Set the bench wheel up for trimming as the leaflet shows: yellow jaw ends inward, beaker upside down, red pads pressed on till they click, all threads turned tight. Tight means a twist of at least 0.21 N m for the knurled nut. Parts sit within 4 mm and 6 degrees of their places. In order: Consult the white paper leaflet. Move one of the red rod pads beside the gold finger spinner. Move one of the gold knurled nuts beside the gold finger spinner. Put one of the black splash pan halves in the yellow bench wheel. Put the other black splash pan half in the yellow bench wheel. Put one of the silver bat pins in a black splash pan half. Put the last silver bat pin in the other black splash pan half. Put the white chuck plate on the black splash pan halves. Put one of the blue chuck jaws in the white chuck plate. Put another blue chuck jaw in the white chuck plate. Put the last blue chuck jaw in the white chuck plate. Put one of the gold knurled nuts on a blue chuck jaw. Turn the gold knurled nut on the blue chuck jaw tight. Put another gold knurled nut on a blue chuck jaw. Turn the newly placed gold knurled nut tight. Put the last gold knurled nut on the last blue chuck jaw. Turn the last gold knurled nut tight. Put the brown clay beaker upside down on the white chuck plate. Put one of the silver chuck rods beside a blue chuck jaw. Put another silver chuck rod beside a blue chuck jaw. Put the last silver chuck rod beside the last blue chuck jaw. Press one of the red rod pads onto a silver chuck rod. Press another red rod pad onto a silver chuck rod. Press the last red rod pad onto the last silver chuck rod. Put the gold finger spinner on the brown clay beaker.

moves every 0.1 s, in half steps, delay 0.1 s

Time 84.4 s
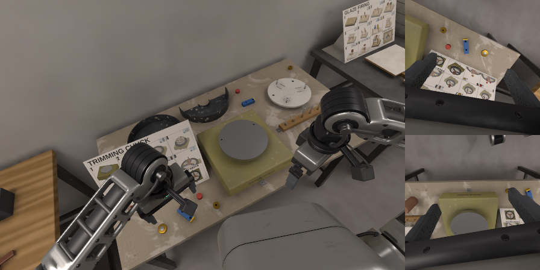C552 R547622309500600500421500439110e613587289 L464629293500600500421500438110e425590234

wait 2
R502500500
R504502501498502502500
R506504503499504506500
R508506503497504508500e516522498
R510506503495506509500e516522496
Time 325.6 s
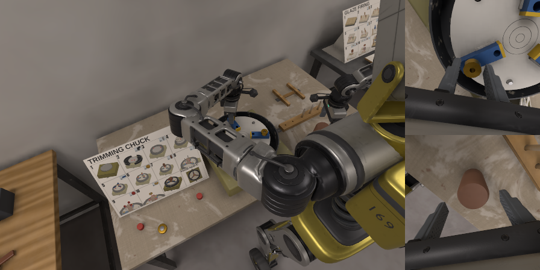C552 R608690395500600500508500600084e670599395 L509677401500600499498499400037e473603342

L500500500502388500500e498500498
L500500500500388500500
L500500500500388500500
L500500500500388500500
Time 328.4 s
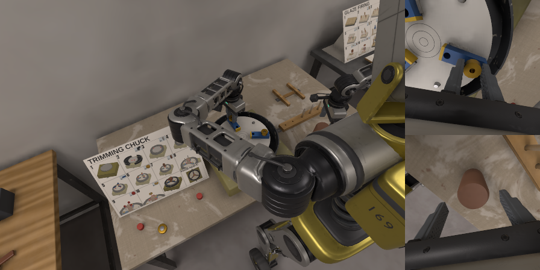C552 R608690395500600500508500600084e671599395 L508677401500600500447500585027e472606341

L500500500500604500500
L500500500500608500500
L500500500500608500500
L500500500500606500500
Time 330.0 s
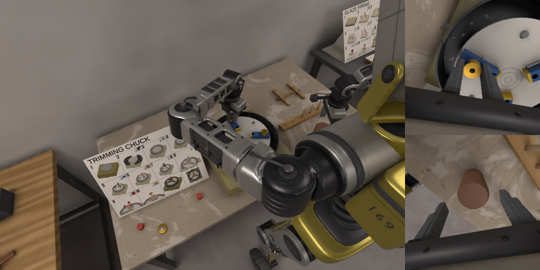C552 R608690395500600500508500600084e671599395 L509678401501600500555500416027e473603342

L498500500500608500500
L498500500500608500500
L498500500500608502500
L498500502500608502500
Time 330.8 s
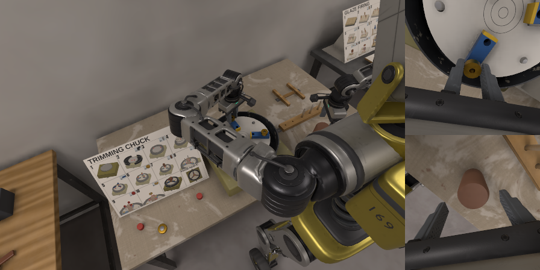C552 R608690395500600500508500600084e670599395 L508678401500600500416500446027e473602342

L500500502500608500500
L500500502500600500510
L500500502500564500500
L500500502500524500500
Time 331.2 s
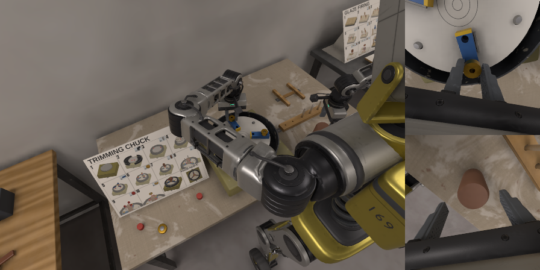C552 R608690395500600500508500600084e670599395 L508678401500600500401500516037e473602342

L502500502500504500500
L502500500500492500500e502494504
L500500500500454500500e500496500
L500500500500414500500
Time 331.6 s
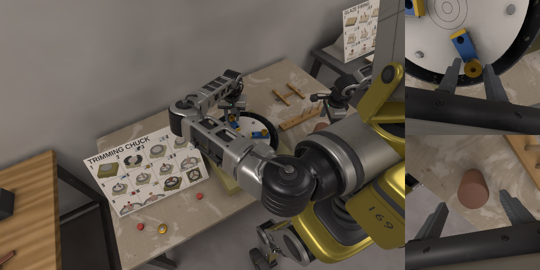C552 R608690395500600500508500600084e670599395 L508678401500600500401500515037e473601342

L500500500500392500500
L500500500500388500500
L500500500500388500500
L500500500500388500500
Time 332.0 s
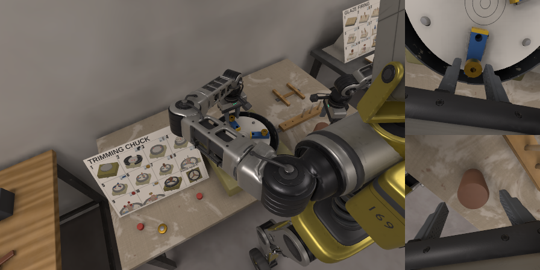C552 R608690395500600500508500600084e670599395 L508678401500600500419500441037e473602342

L500500500500388500500e500494502
L500500500500388500500
L500500500500388500500
L500500500500388500500
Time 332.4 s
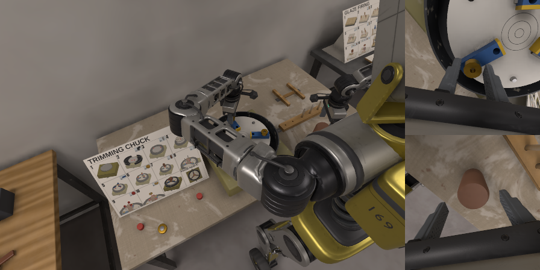C552 R608690395500600500508500600084e671599395 L509678402500600500488500401037e473602342

L500500500500388500500
L500500500500388502500
L500500500500390502500
L500500500502390500500
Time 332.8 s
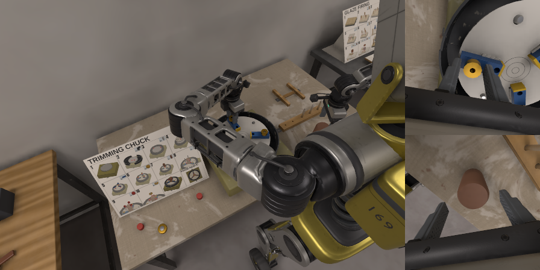C552 R608690395500600500508500600084e671599395 L508678401500600500565500424037e473603342

L500500500502388500500
L500500500500388500500
L500500500500388500500
L500500500500388500500
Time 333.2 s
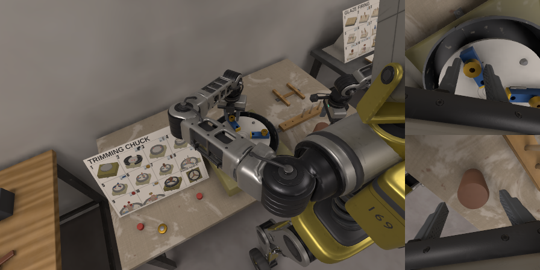C552 R608690395500600500508500600084e671599395 L508678402500600500600500495037e473604341

L500500500500388500500
L500500500500388500500e500498500
L500500500500388500500
L500500500500388500500
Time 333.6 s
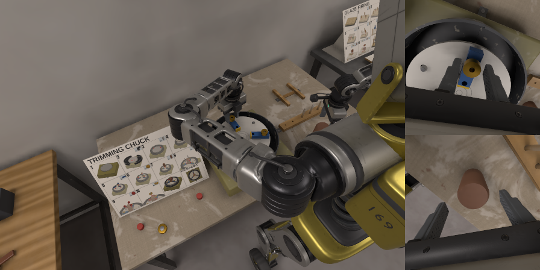C552 R608690395500600500508500600084e671599395 L508678402500600500572500570037e473604341

L500500500500388500500
L500500500500388500500
L500500500500388500500
L500502500500396500500
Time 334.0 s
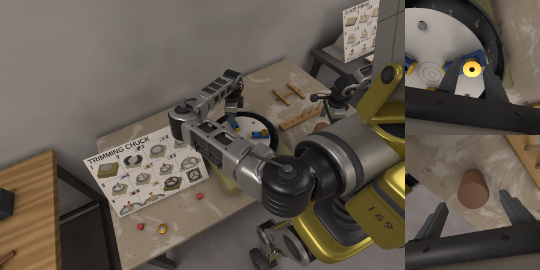C552 R608690395500600500508500600084e671599395 L508678402500600500498500600037e473606341

L500500500500434500500
hold
L500500500500496500500
hold
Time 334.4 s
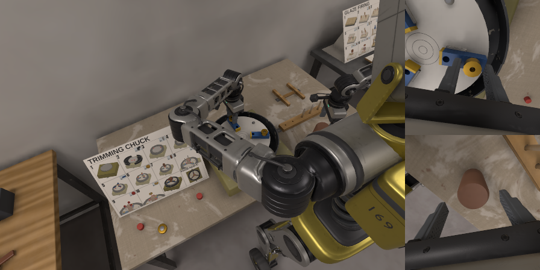C552 R608690395500600500508500600084e671599395 L508678402500600500459500591037e473606341

hold
L498500498500494500500
L498500496500490500463
L498500498500492500500
hold
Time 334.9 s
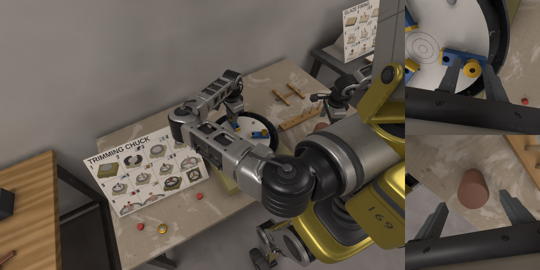C552 R608690395500600500508500600084e671599395 L508678401500600500455500589037e472606341

L500500500
hold
hold
hold
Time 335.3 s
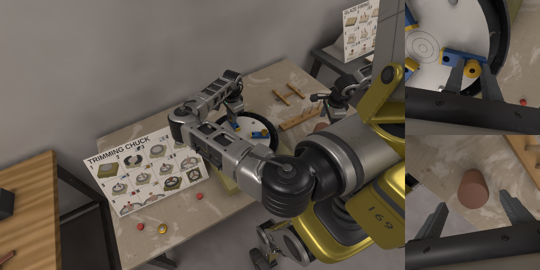C552 R608690395500600500508500600084e671599395 L508678401500600500454500589026e472606341

hold
L500500500500508500500
L500500500500546500500
L500500500500588500500
L500500500500608500500e500490502
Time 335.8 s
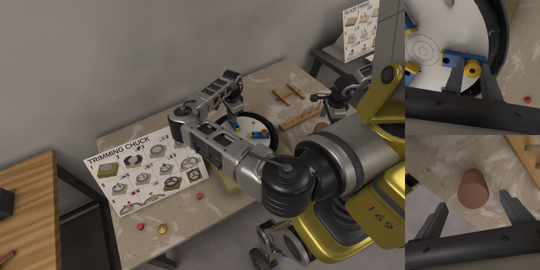C552 R608690395500600500508500600084e671599395 L508678401500600500475500597026e472606341

L500500500500612500500
L500500500500614500500
L500500498500614500500
L502500498500614500500
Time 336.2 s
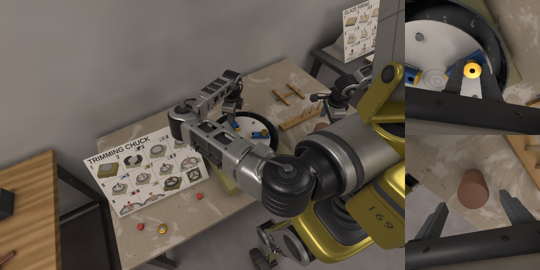C552 R608690395500600500508500600084e670599395 L508678401500600500554500584026e472605341

L500500498500614500500
L500500500500614500500
L500500500500614500500
L500500500500614500500
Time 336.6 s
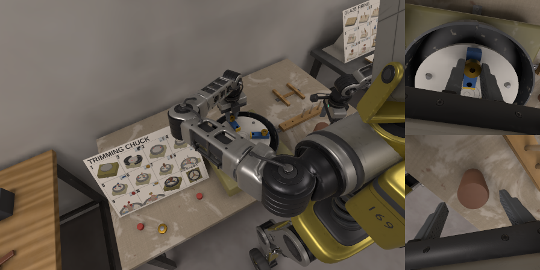C552 R608690395500600500508500600084e670599395 L508678401500600500599500516025e473604341

L500500500500614500500e500490502
L500500500500614500500
L500500500500614500500
L500500500500614500500
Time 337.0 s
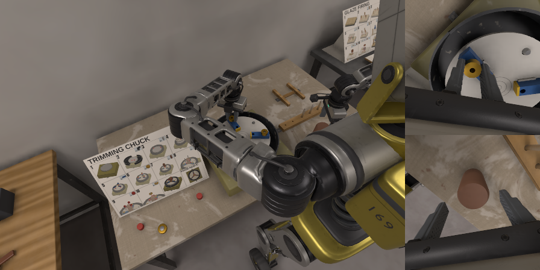C552 R608690395500600500508500600084e671599395 L508678401500600500584500446025e473603342

L500500500500612500500
L500500500500612500500
L500500500500614500500
L500500500500614500500
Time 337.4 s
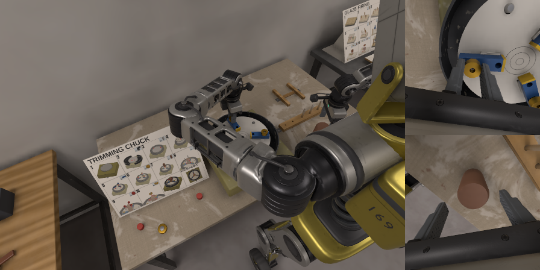C552 R608690395500600500508500600084e671599395 L508678401500600500506500400025e473603342

L500500500500614500500
L500500502500614500500
L500500502500614500500
L500500502500614500500
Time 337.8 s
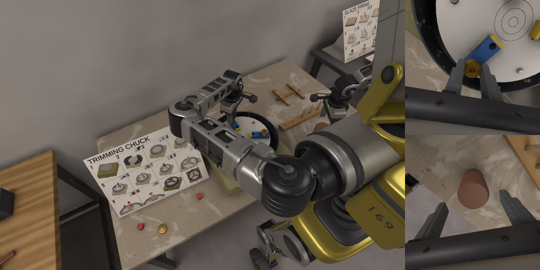C552 R608690395500600500508500600084e671599395 L508678401500600500430500428025e473603342

L500500502500614500500e502490504
L500500502500614500500
L500500502500606500512
L500500502500568500500
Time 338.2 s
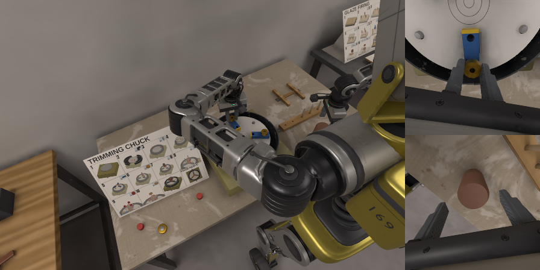C552 R608690395500600500508500600084e670599395 L508678401500600500400500503030e473601342

L500500500500518500500
L500500500500458500500
L500500500500412500500
L500500500500392500500
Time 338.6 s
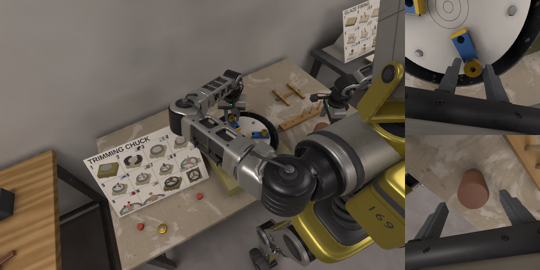C552 R608690395500600500508500600084e670599395 L508678402500600500400500501037e473602342

L500500500500388500500
L500500498500388500500
L500500498500388500500
L500500500500388500500
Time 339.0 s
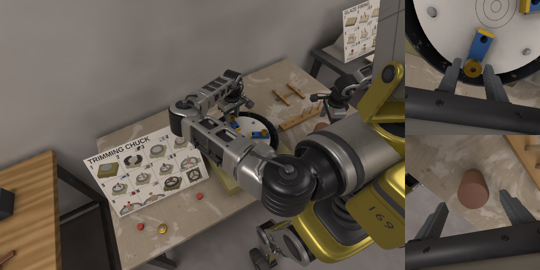C552 R608690395500600500508500600084e670599395 L508678401500600500431500428037e473602342

L500500500500388500500e500498500
L500502500500388500500
L500500500500388500500
L500500500500388500500
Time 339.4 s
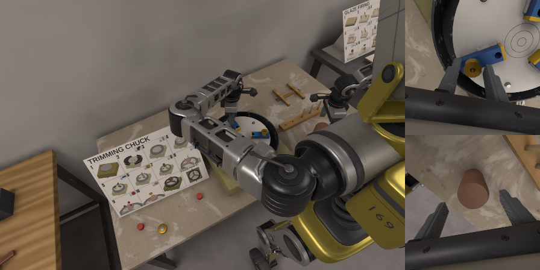C552 R608690395500600500508500600084e670599395 L508678401500600500506500400037e473603342

L500500500502390500500
L500500500502390500500
L500500500500388500500e500500500
L500500500500388500500
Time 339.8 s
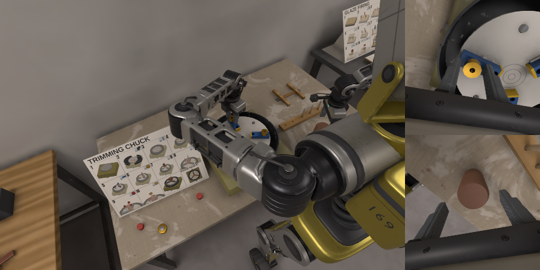C552 R608690395500600500508500600084e670599395 L508678401500600500577500436037e473603342

L500500502500388500500
L500500500500388500500
L500500500500388500500
L500500500500388500500
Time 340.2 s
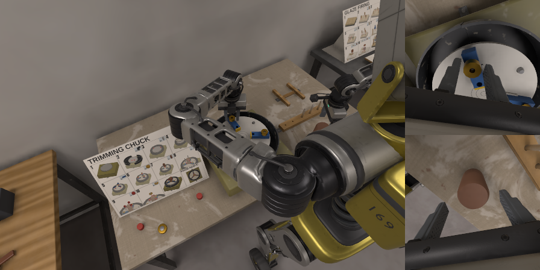C552 R608690395500600500508500600084e670599395 L508678402500600500599500513037e473604341

L500500500500388500500e500500500
L500500500500388500500
L500500500500388500500
L500500500500388500500
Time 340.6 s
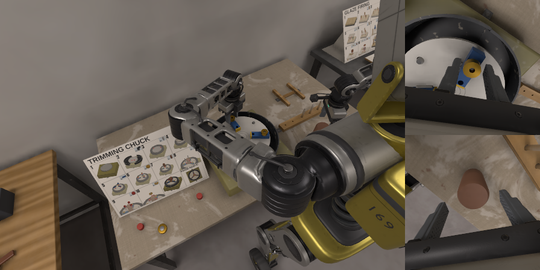C552 R608690395500600500508500600084e670599395 L509678402500600500558500581037e473605341

L500500500500388500500
L500500500500388500500
L500500500500396500500e500500500
L500500500500434500500
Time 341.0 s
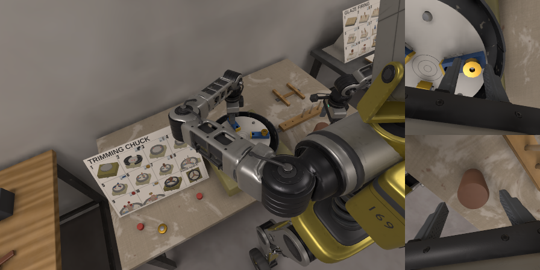C552 R608690395500600500508500600084e670599395 L509678402500600500480500598037e473606341

hold
L500500500500496500500
hold
hold
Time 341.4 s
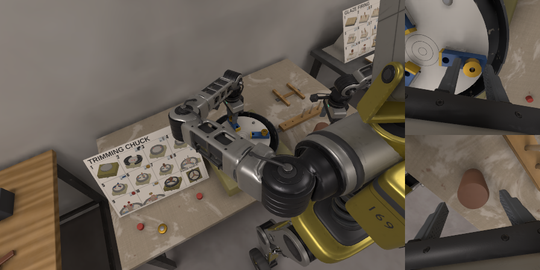C552 R608690395500600500508500600084e670599395 L508678402500600500461500592037e473606341

L500500498500476500500
L498500498500454500463
L498500498500464500500
hold
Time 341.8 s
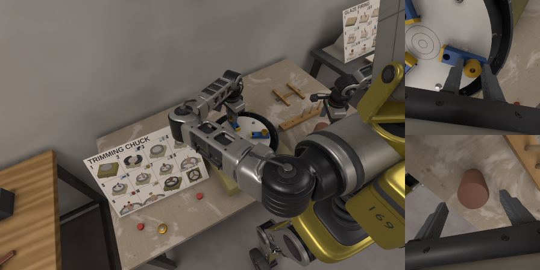C552 R608690395500600500508500600084e670599395 L508678401500600500442500582026e473606341

hold
L500500500500506500500
L500500500500540500500
L500500500500576500500
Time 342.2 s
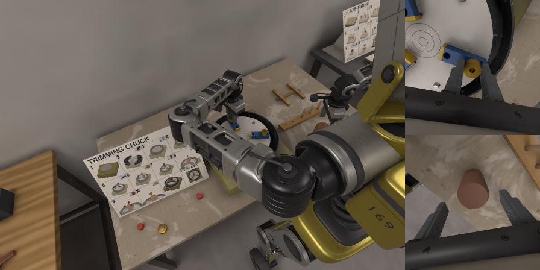C552 R608690395500600500508500600084e670599395 L508678401500600500451500587026e473606341

L500500500500592500500
L500500500500596500500
L500500500500596500500
L500500500500596500500
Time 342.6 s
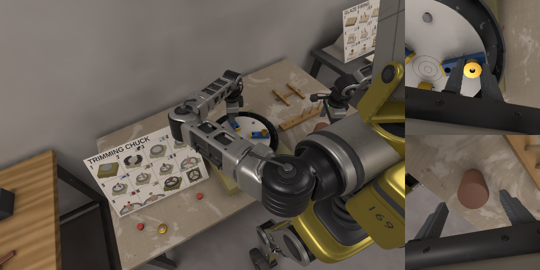C552 R608690395500600500508500600084e670599395 L508678401500600500518500598026e473606341

L500500500500596500500
L502500500500596500500
L502500500500596502500
L502500500500598502500e500488502
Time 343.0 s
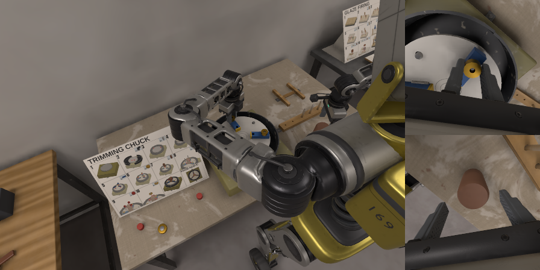C552 R608690395500600500508500600084e670599395 L508678402500600500578500563026e473605341

L502500500500598500500
L502500500498598500500
L502500500498600500500
L502502500500606500500
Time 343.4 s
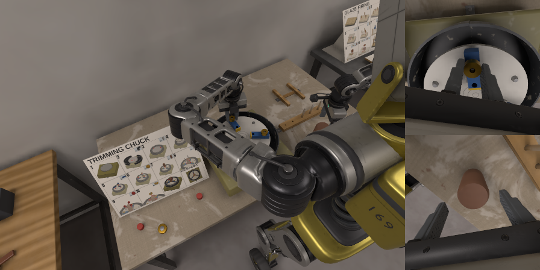C552 R608690395500600500508500600084e670599395 L508678402500600500600500496026e473604342

L500502500500608500500
L500504500500608500500
L500506500500608500500
L500506500500610500500
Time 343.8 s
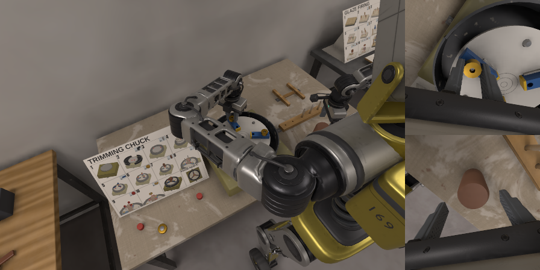C552 R608690395500600500508500600084e670599395 L509678402500600500567500426026e473603342

L500508500500610500500
L500508500500610500500
L500510500500608500500
L500510500500604500500
